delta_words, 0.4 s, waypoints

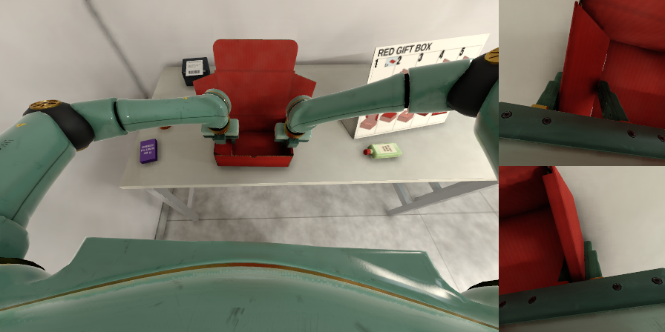R 140 515 379, 0 97 26, 100 0 -2, 9. L -90 495 380, 0 96 27, 100 1 -2, 51. Base. Camera 536, 0 88 48, 100 0 0

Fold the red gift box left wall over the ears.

R down 7 cw 1 tipleft 1 close 9 L left 18 down 9 away 6 tipnear 1 tipright 1 close 18 B500500500
